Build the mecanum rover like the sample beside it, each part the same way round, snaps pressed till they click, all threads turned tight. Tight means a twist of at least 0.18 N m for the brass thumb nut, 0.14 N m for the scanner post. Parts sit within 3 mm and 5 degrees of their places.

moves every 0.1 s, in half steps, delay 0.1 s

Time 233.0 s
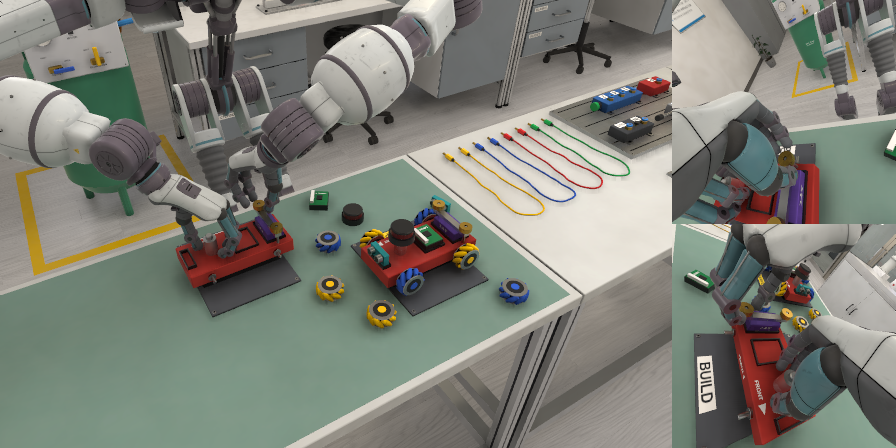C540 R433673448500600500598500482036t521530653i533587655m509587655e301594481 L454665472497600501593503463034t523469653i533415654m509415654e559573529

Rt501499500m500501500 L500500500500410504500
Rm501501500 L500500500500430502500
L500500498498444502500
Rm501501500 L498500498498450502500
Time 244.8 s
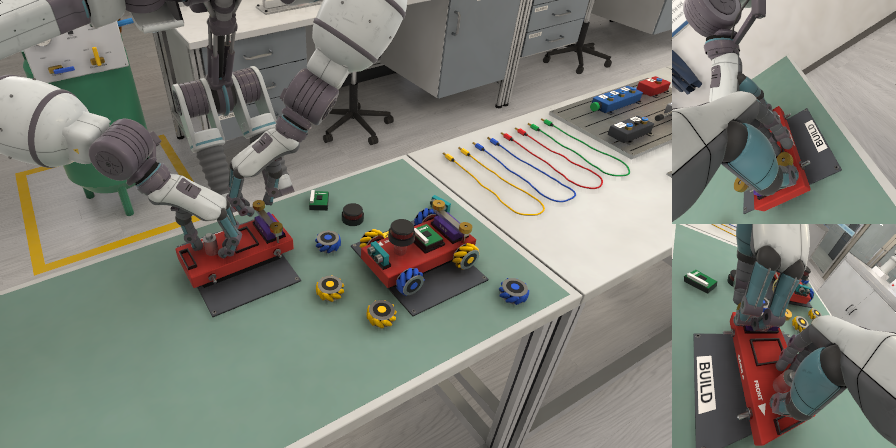C540 R433673448500600500598500482036t522530654i534587655m509587655e301593481 L454666473495600498576505564033t523469653i534416654m509415654e533522527

Lt498501500i500499501
Rm499500500 L506504496500494498500
L504504496
Lt500499500
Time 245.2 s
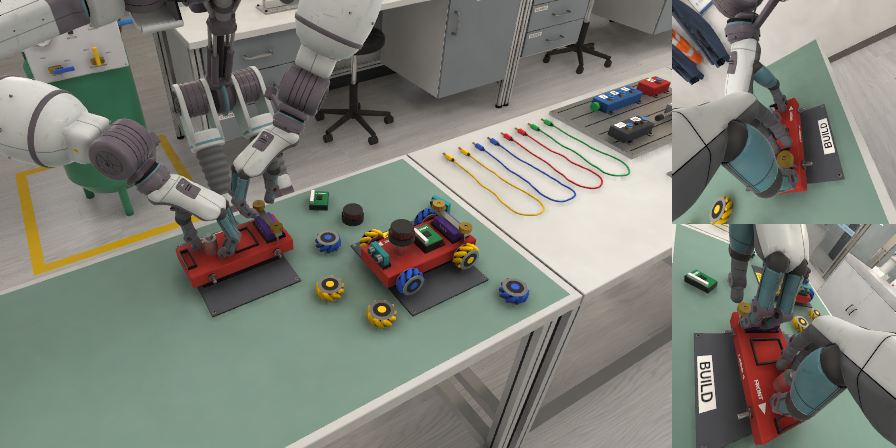C540 R434673448500600500598500482036t521529654i534587655m509586655e301593481 L455666473497600497568505573035t522470653i534415655m509414654e525517526

Rt500495500m500501500
hold
L502502498t500498500i500504500m500502500
L502502498500502500500t500494500i500507500m500506500
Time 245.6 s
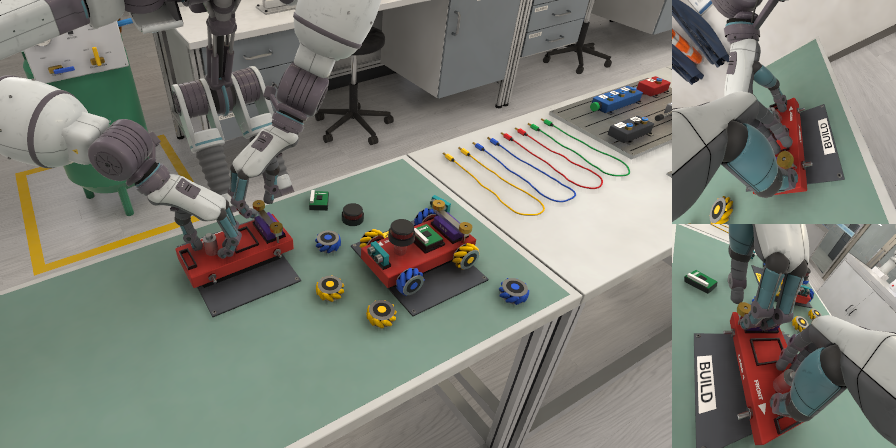C540 R433673448501600500598499482037t522529653i534587655m509587654e301593481 L454666473497600497569504573034t522469653i534415655m509415654e525517526

Lt500491500i500510500m500509500
Lt500490500i500506500m500510500e514508502
Ri500507501 Lt500497500i500505500m500505500
Li500503499m500500499
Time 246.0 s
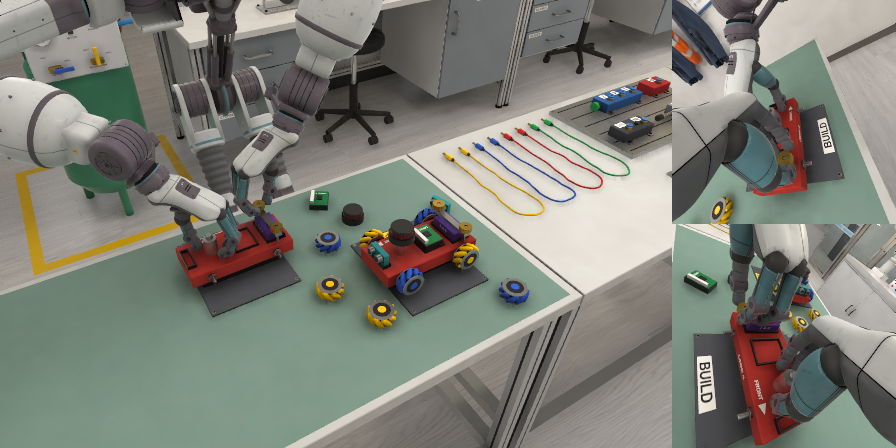C540 R433673448501600500598499482037t521529653i534587655m509587654e301593481 L455666473497600497569504572019t522463654i534424655m509424655e527518527

Rm501501500 L498502496500516502500t501487496i499508497m500505497
Rt500496501 L496502498500552502500t502476492i498513495m500510495
L500502496500582502500t503470489i498512495m499512495
Ri501506501 L504502494500592500500t504468488m499512495
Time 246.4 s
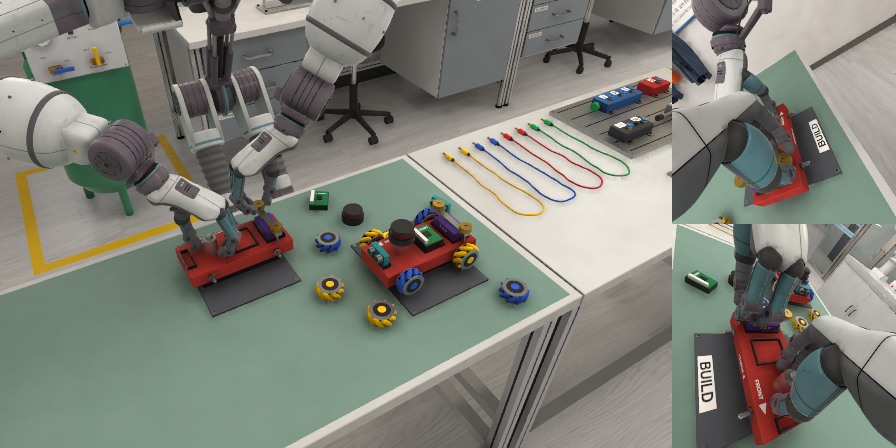C540 R433673448501600500598499482037t521529653i533587654m510587654e301593481 L454666473496600497589505545015t522463653i534429653m509425653e545532530

L504502492500592500500i498509497e590654507
L502502492502596500500t501471489e540636487
Rt500497501 L500502492502598502500i497512496e497606468
Rm499500500 L500502494502572502500t498473489i497513495e479564467
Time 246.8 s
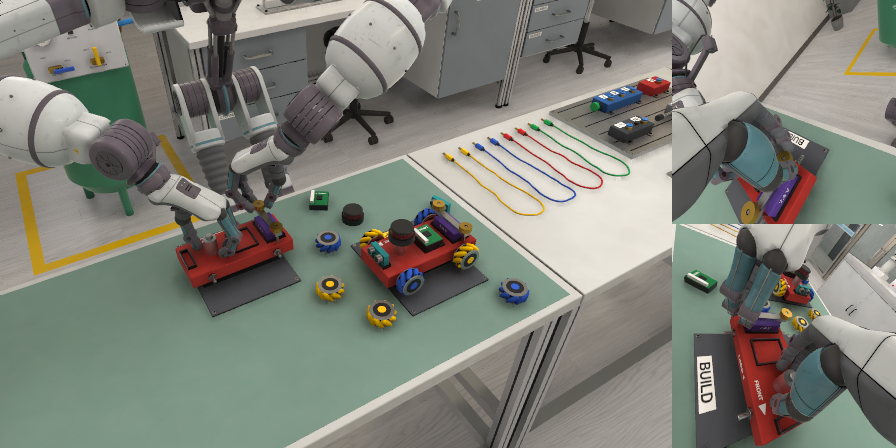C540 R433673448500600500598500482037t521529653i533587654m510587654e301593481 L455666473496600500597504477013t526460652i534426654m508425653e555559528

L498502494502532500500
Lt495473489
Rt500496501
Lt495476491i498513496m500510496
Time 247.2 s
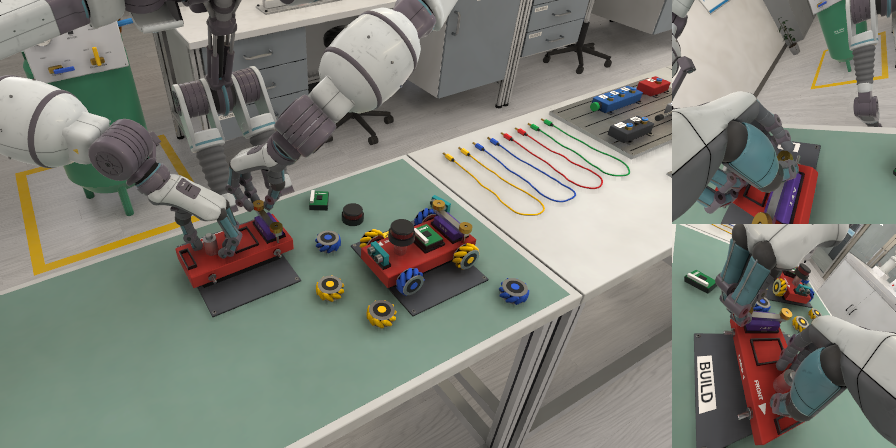C540 R433673448500600500598500482037t521529653i533587654m509587654e301593481 L455666473496600501593505464013t527460652i534426654m508425653e553563526

Rm500499500 L498502496500496500500t497489497i499506498m500505498
L498502496500490500500t501500500i500499500m501500500
L498502496500462500500t500501500m500499500
L500502498500426500500i500499500m500499500
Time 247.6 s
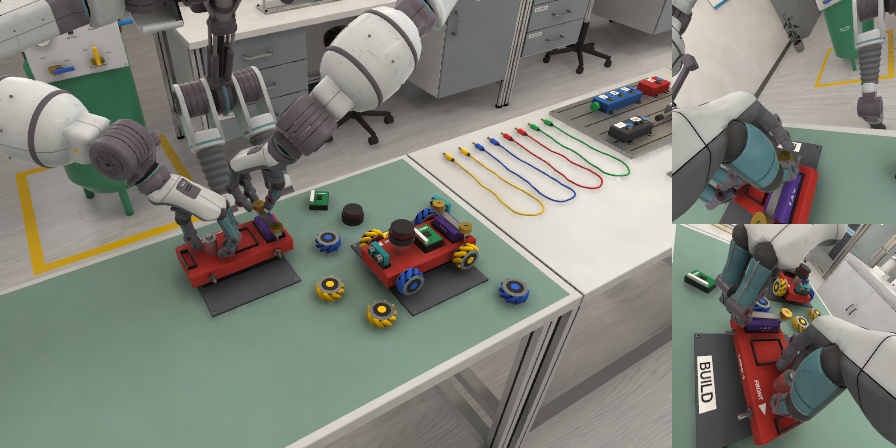C540 R433673448500600500598500482036t521530653i534587654m509587654e301593481 L454666473496600501597505476017t528462653i534424654m508425654e555560527

L500502500500410500500t499499499i500499500m499499500
Ri501506502 L498500500500408500500t500500499i500499500m500498500
L496500498500410500500t499505500i499493500m500494500
Ri502507502 L496500498500410500500t497508500i499491500m501491500
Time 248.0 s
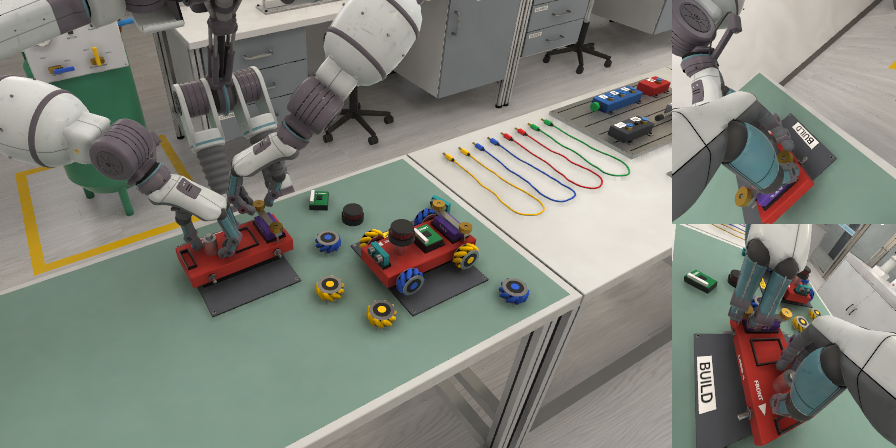C540 R434673448500600500598500482037t521529653i533586655m509586654e301593481 L454666473496600499591504542022t527464652i534422654m508422654e547535530

L500502498498420500500t495508500
L504502498498452498500t496504501m501496501
Rt500496501i501507501 L506504498t497500501
hold
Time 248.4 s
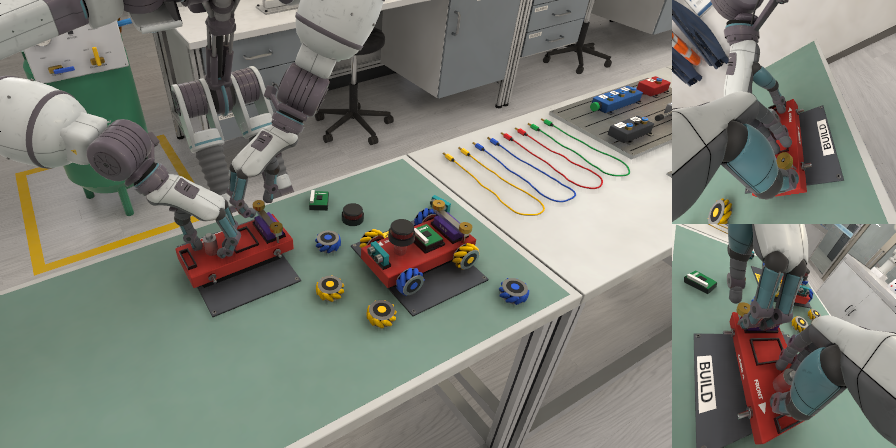C540 R433673448501600500598499482036t522530653i534587655m509586654e301593481 L454666473497600497569505572036t522471653i533414654m509414654e527518527

Ri501506500
hold
hold
L498502498
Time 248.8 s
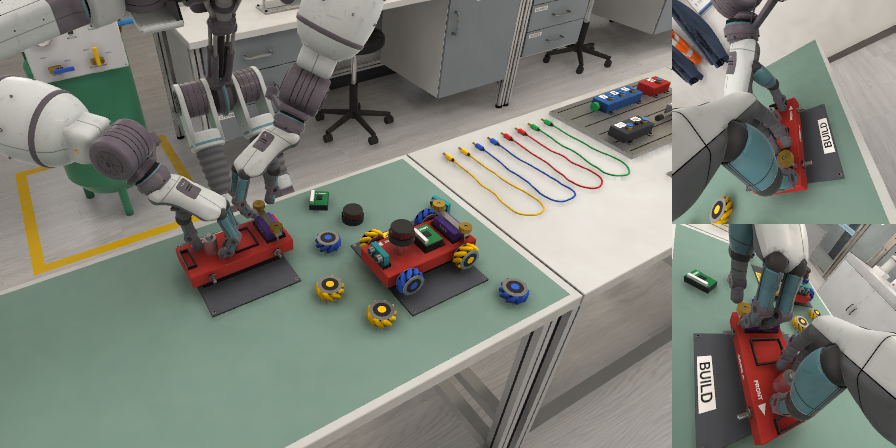C540 R433673448500600500598500482036t522530654i534587655m509586654e301593481 L454666473497600497569505572035t521470654i533414654m509414655e527518527

L498502498
Rt500495500
hold
Rt500495500
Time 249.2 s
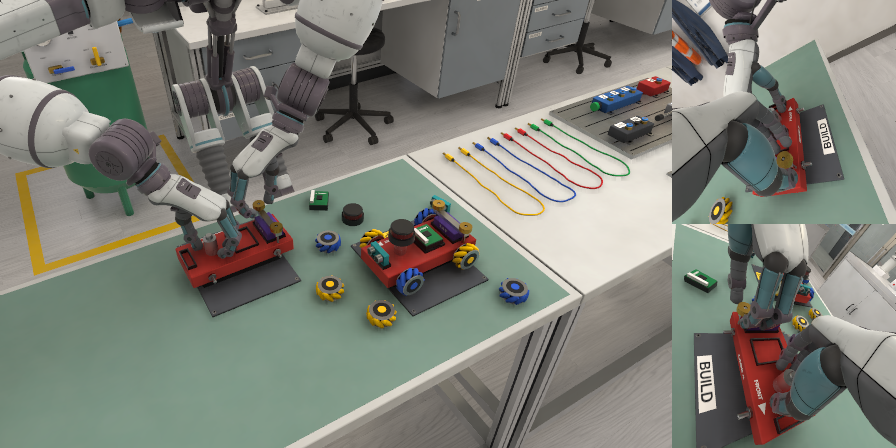C540 R433673448500600500598500482037t522529653i534587654m509586654e301593481 L454666473497600497569505572035t521470654i533414654m509414655e526518526

Ri500506501 Lt500498500m500501500
Lt500494500i500503500m500504500
Rt499495501 Lt500491500i500507500m500508500e506504500
Lt500494500i501510500m500510500
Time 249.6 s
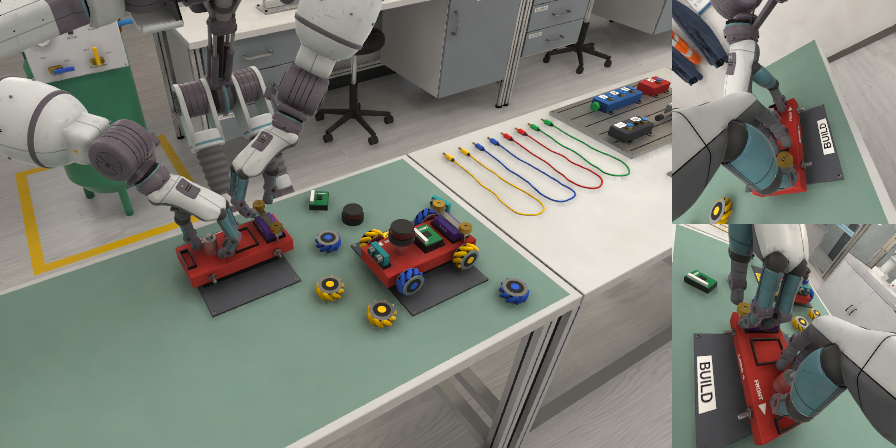C540 R433673448501600500598499482037t521529653i534587654m509586654e301593481 L454666473497600497569505572027t522465654i533417654m509418655e527518526

Lt500498500i500509500m500505500
Rm501501501 L500502496t500501499i500504500m500505500
Ri501506502 L500502496500502500500t500496499i499500500m500502499
Rt500496502 L498502496500528500500t501483495i499504498m500507497
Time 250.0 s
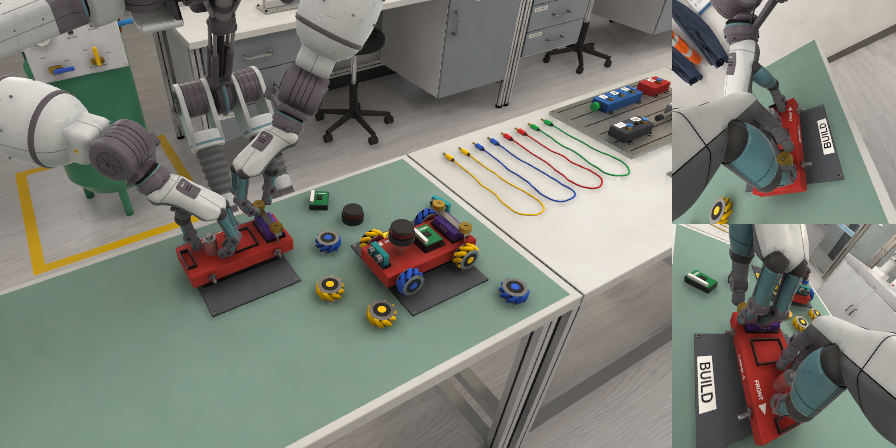C540 R433673448501600500598500482037t521529653i533587654m509586654e301593481 L454666473497600496570505572020t522465653i533424655m509424655e527518526

L498502498500564502500t502473492i499510497m500511495
Rt500496501 L502502496500584502500t503467488i499512495m499512494
Rt500495501i501505501 L506502492500588502500t503465487i499510496m499513494
Rm500501500 L502502492500590500500t499468488
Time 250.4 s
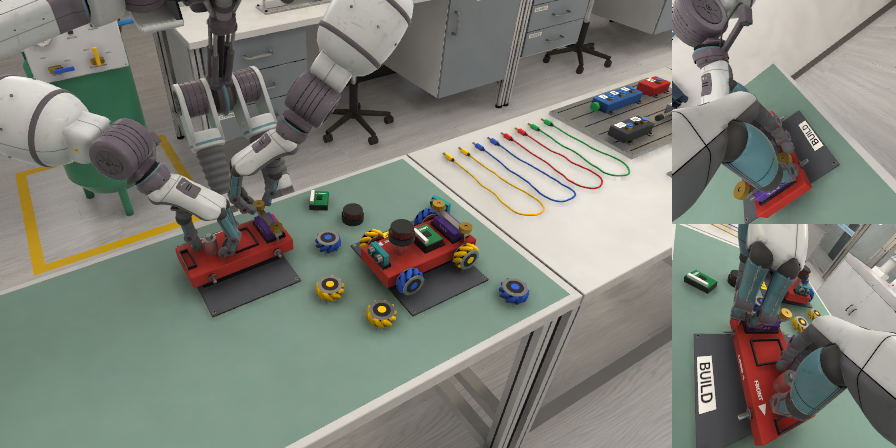C540 R434673448500600500598500482037t521528654i533585655m510586655e301593481 L454666473496600498597505525013t527460653i534428653m508426654e552542531

Ri501507501 L500502492502596500500
Rt500497500i501507501 L498500494502596500500t494472489i497513495
L498500494502564502500
Rt500496500 Lt492472489
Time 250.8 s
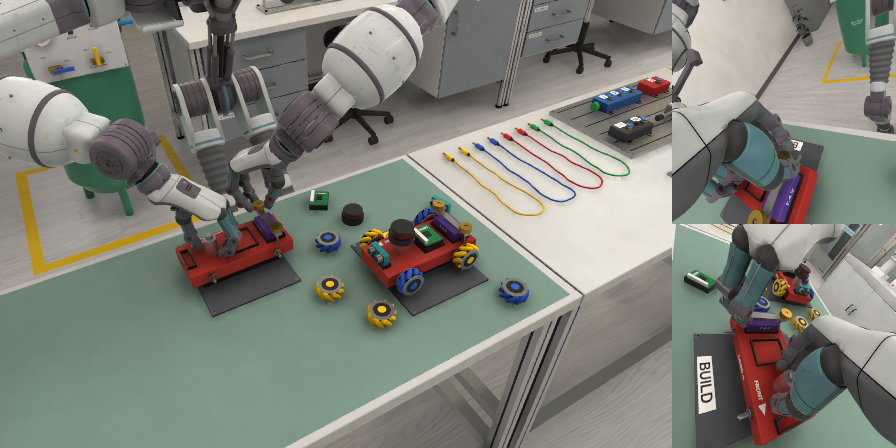C540 R434673448500600500598500482037t521529653i534586655m510587655e301593481 L454666473495600501594505466012t530459653i533426653m508426654e554563526

Rm499500500
L498500496500502500500t490472489
Ri501507501
Ri501507501 Lt495478492i498511496m500510496
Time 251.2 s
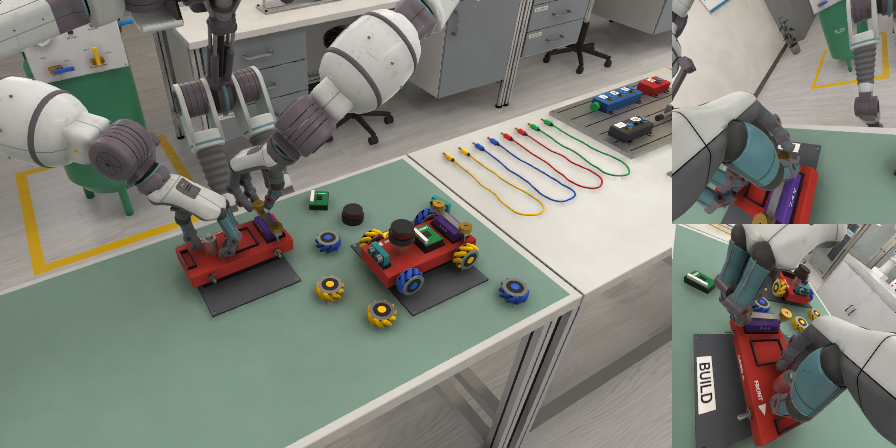C540 R434673448501600500598499482037t521529653i533586655m509587655e301593481 L455666473495600501593505464012t530459653i533426653m508426654e554564526

Ri501507500 L498500496500496500500t496491498i499504499m500504499
Rt500497501 L498500496500486500500t500501500i500499500m500499500
Ri501507500 L498500496500454500500
Rm500499500 L498502496500422500500i500499500m500499500
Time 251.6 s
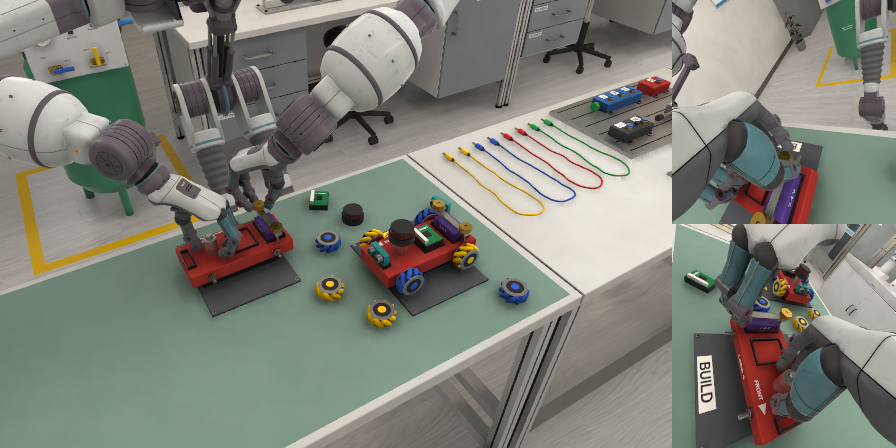C540 R433673448500600500598500482037t521529653i534587654m509588654e301593481 L454666473496600501598504479016t531462653i533425654m508425654e556561528

L498502498500408500500t499500500m500499500
L496502500500410500500t500501500i500498500m500497500
Ri501507502 L496500500500412500500t498505500i500493500m500492500
L496500500500412500500t494508499i500490500m501491500
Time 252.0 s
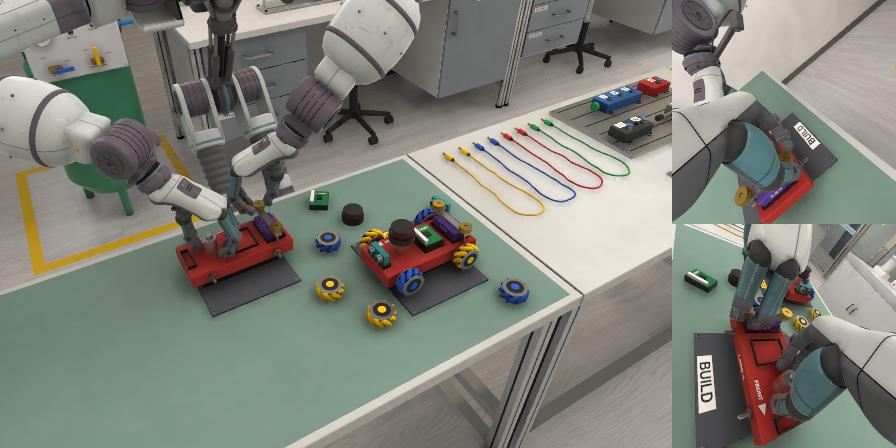C540 R434673448499600500598500482037t521529653i534587654m509587654e301593481 L454666473496600499590504544022t530465653i533422654m508422654e545533529

L502502498498424500500t492507499
L506504496498458498500t494503500i500497501
Li500499501
Ri501505501 Lm501499501
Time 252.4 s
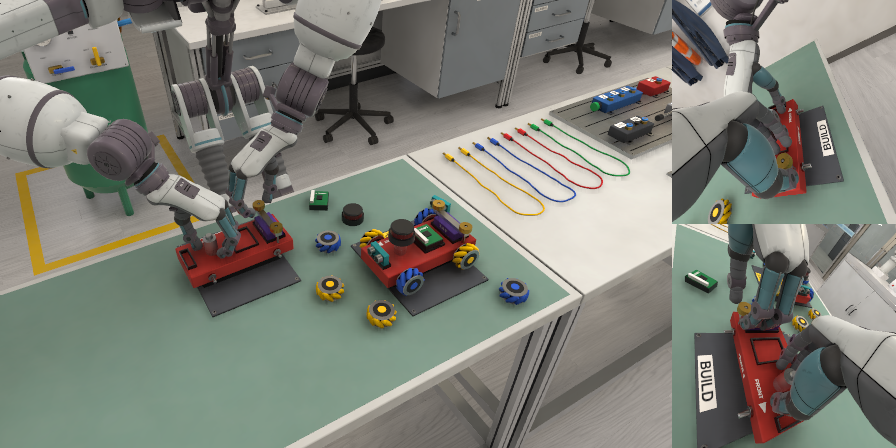C540 R433673448500600500598500482036t522531653i534588655m509587654e301593481 L454666473497600497569505572035t522470653i533414654m508415654e526517526

Ri501505501 L502502498500500500500
Lt499497500i500503500m500502500
L498502498t499493500i500506500m500506500e508504502
Lt499490500i500509500m500509500e512506502
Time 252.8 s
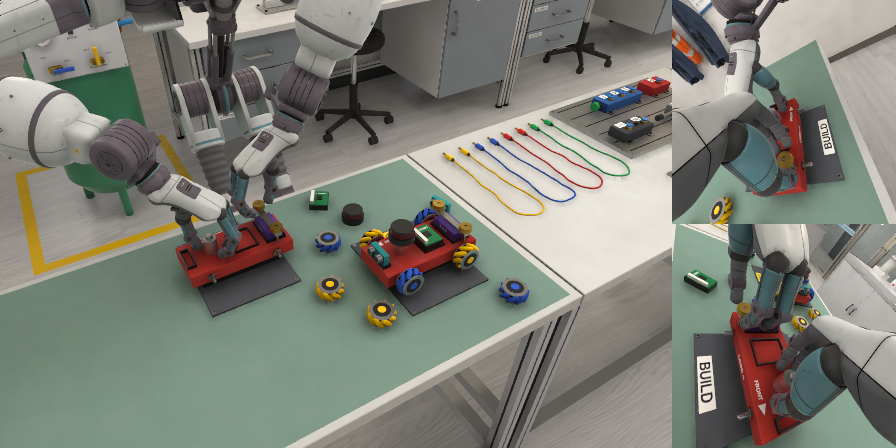C540 R433673448500600500598500482036t521530653i534587655m509586654e301593481 L454666473497600496569505572030t521468653i533417655m509417654e526518526

L502502498500502500500t500495500i500501500m500503500
Lt501491498i500504499m500503498
Rt500496500 Lt502481493i499507497m499506496
L498502496500514500500t503471488i498514495m499512494
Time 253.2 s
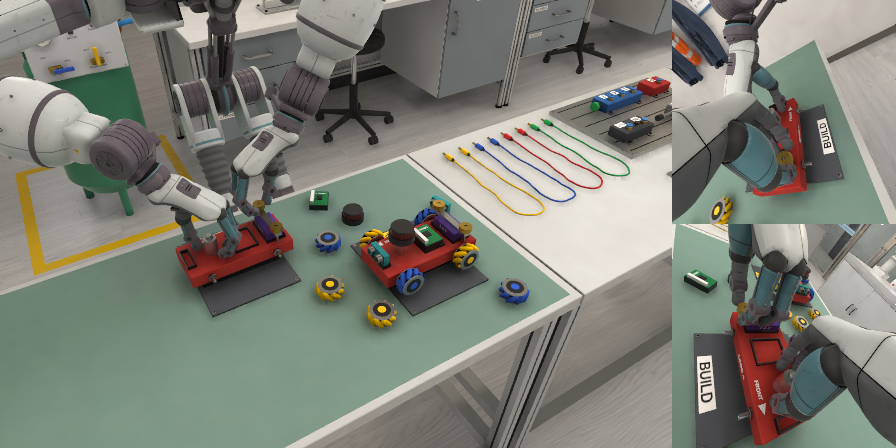C540 R433673448500600500598500482037t521529653i534587655m509586654e301593481 L454666473497600496569505572018t522462653i533423654m509422653e527518527

L496502496502550500500t503472489
L496500494502578502500t503471490i499511497m500512496
L500500492500588502500t502471489
Rm501501500 L502500492500590502500t499470489m500509497
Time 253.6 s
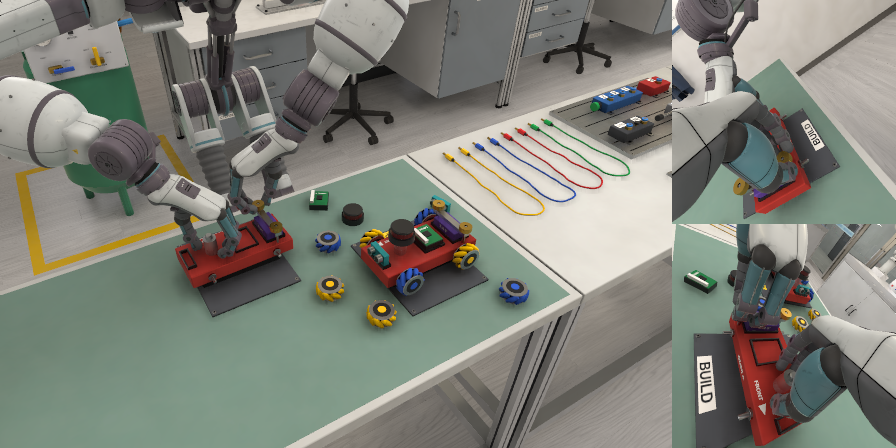C540 R434673448500600500598500482037t521528653i534585654m509586654e301593481 L454666473496600498595504532014t528460652i534426653m508426652e550539530

L500500494500594502500t495472489
Rt500499501 L498500494500598502500
L498500494502578500500t490475490i498511496m500510496
L498500492502540500500
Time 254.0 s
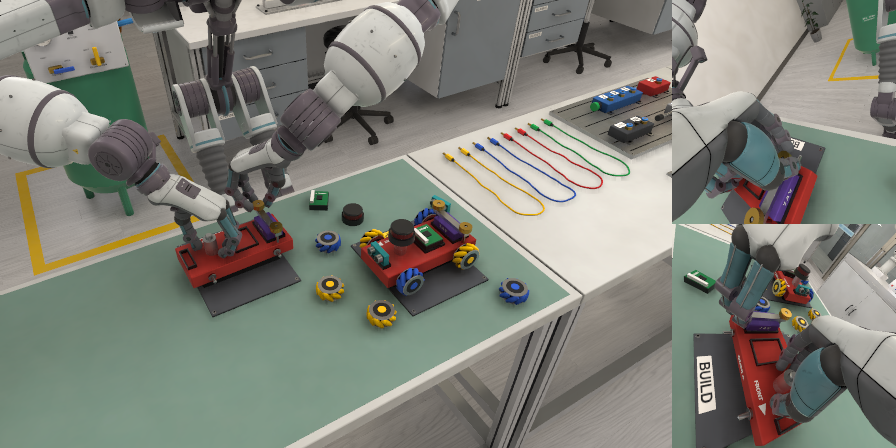C540 R433673448500600500598500482037t521529653i534586655m510587654e301593481 L455666474495600501595505468010t532456651i534427653m508425653e555563527

Rt500498501i501507501 Lt487477491m500511495
hold
Rm499500500 Lt485477490i498508497
Lt493489496i499504498m500506497
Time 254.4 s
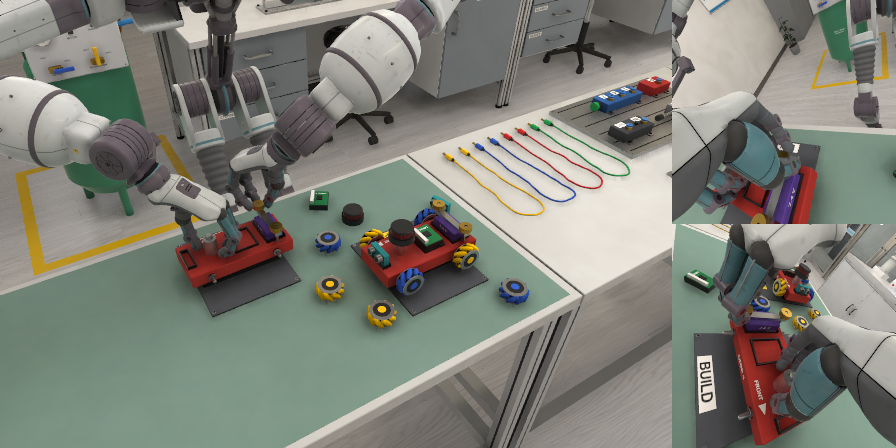C540 R433673448500600500598500482037t521529653i534587654m509587654e301593481 L455666474495600501593505464009t532456652i533427653m508425653e554564526

L496498492t501500500i501500500m500501500
L498496492t500501500i500499500m500499500
L498496492
R498506500 L498496494t498500500i499499500m500498500
R498478500 L500496494t498500500
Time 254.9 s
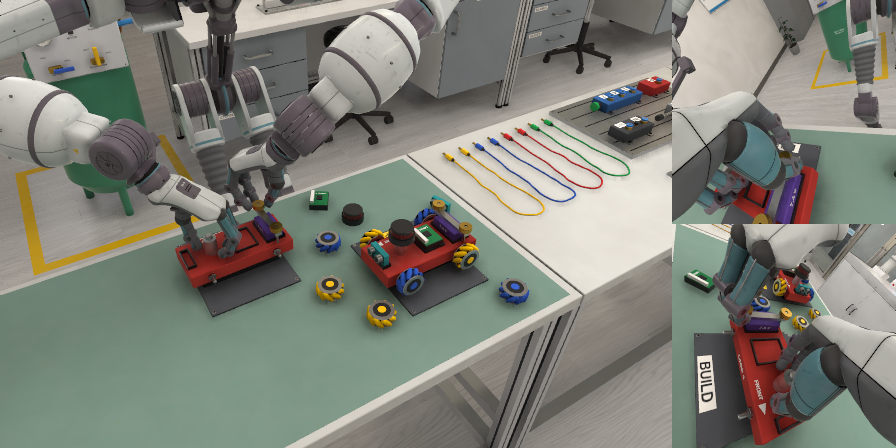C540 R433673448500600500598500482037t521530653i534587655m509587654e301593481 L454666473496600502593505464014t535458652i534425653m508424653e554564526

R500444498500508500500i501505501 L502484490500490500500t497505500i500496500m500495500
R500418500500520500500t500501500i500499500 L506462486500470500500t491512501i500489501m501491501
R500438502498534500500i499495499 L513452478498442500500t487515500i500487500m501490501
R500488504498548500500t500502499i499494499 L519462471500416500500t491510501i500491501
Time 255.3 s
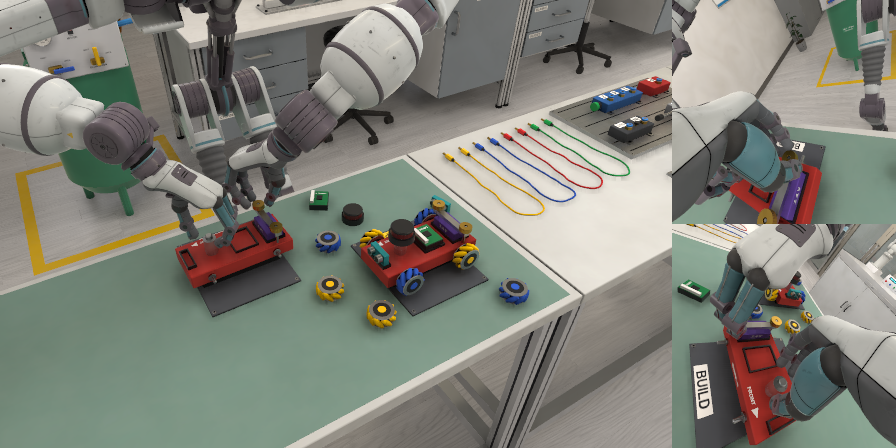C540 R433660448500600500596500472041t521528654i535592655m509587654e299590483 L455661470496600501598504478028t529466653i534417654m508417654e557556530

R502534502500544500500 L521478465500404500500t495504500i500497500
R502558500500524500500 L519492461500402500500
R498558498500508500500 L517500463500408500500t499499500i500501500
R496534498 L515504468498422500500
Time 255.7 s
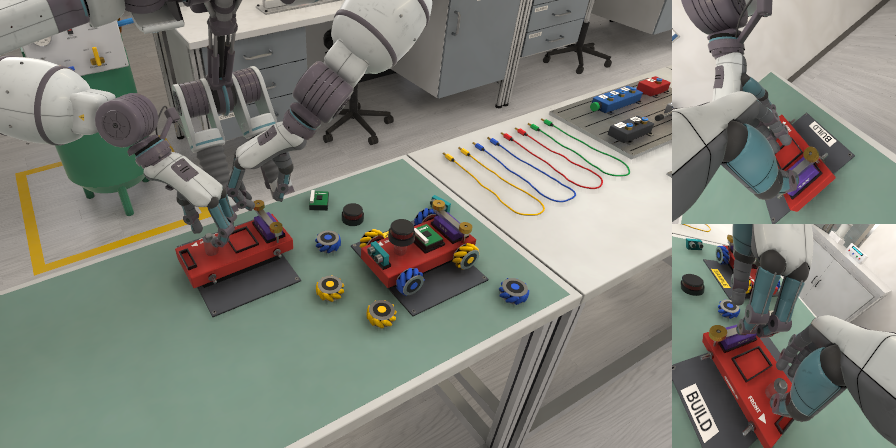C540 R434667448500600500586500449037t521529653i534587655m509587654e300593483 L460656463496600499589504546040t522473653i534411654m509412654e547529533

L515506476498434500500
L515510478498440498500
L515510480498448498500e405452479
L513510482498458498500e446480486
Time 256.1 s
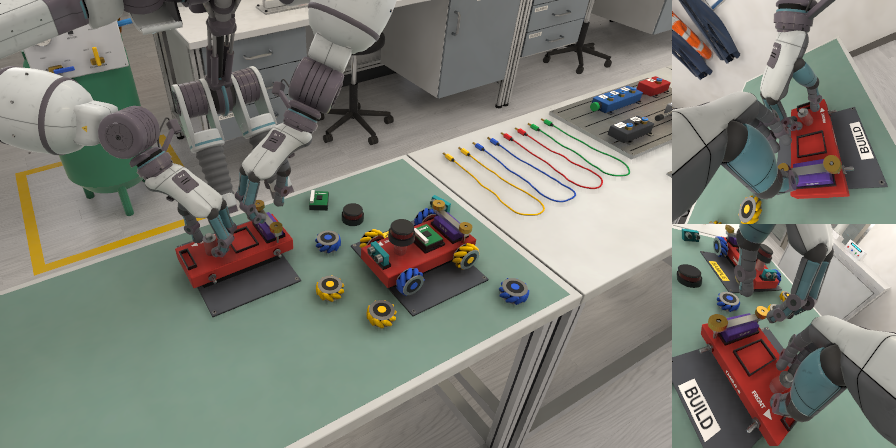C540 R433670448500600500586500449037t521529653i534587655m509587654e300593483 L462658457496600497558505582040t522472653i534412654m509412654e524513529

L512512484498462498500e464494487
L508512486500464498500e464496487
L504508492500476498500e472498489
L500504498e484498493
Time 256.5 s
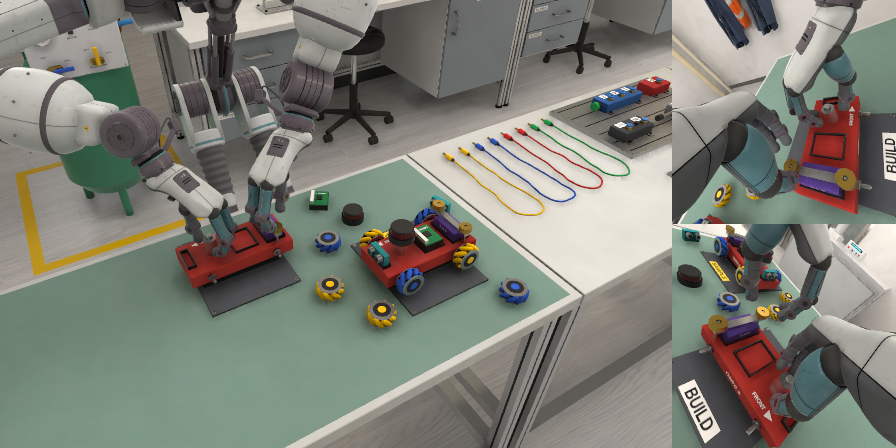C540 R433670448500600500586500449037t521529653i534587655m509587654e300593483 L465660454498600496533505594040t522472653i534412654m509412654e518512527

Le494498498
hold
hold
hold
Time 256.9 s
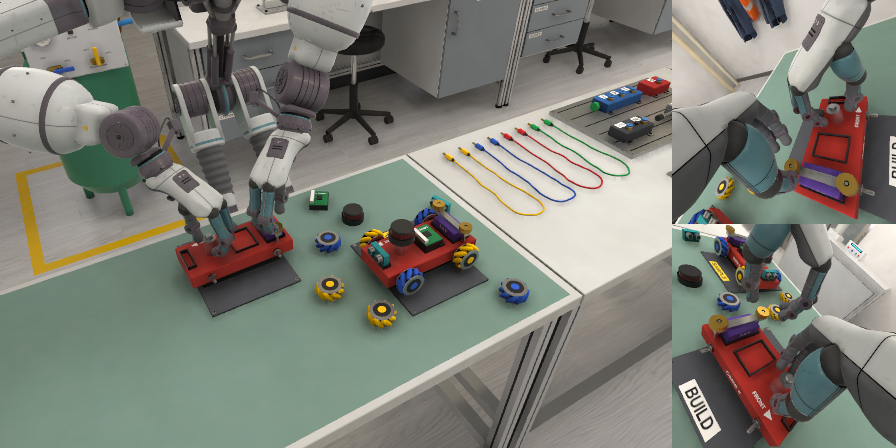C540 R433670448500600500586500449037t521529653i534587655m509587654e300593483 L465660454498600496532505595040t522472653i534412654m509412654e518512527

hold
L500500502
hold
L502500502
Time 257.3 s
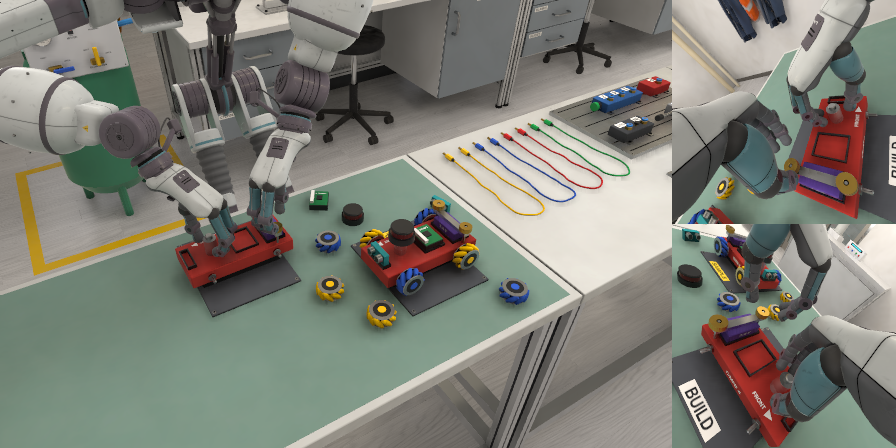C540 R433670448500600500586500449037t521529653i534587655m509587654e300593483 L465660454498600495532505595040t522472653i534412654m509412654e518511527

hold
hold
R500512500500498500500 L502514502500498500500t500498500i500502500m500502500e514518494
R502524502500496500500 L502528502t500497500i500501500m500501500e528534489
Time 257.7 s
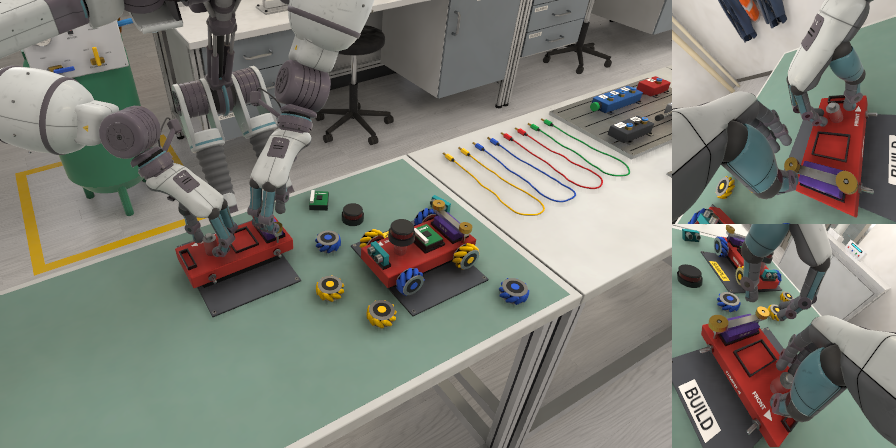C540 R433670448500600500586500450037t521529653i534587655m509587654e300593483 L465660455499600495531505595039t522472653i534412654m509412654e519513526

R504530500500496500500 L502534502t501487498i499506499m500506499e528538487
R504524498 L502528500t500499500i500501500m501501500e522530491
R500522500 L500520502t500491498i499505499m500505499e514520494
R498522500 L500508498t499505501i500499501m500498501e506508498
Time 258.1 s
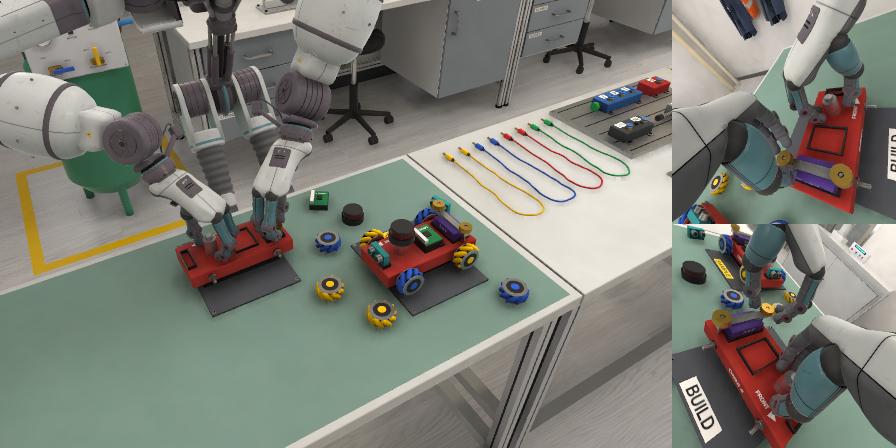C540 R434673448500600500587500451038t521528653i533585654m509587654e301594482 L465666455498600495531505595029t522466652i533416654m509416654e524519524

Ri501502501 Lt499504501
Rt501502501m501500501
Rt501503501i501503501
hold
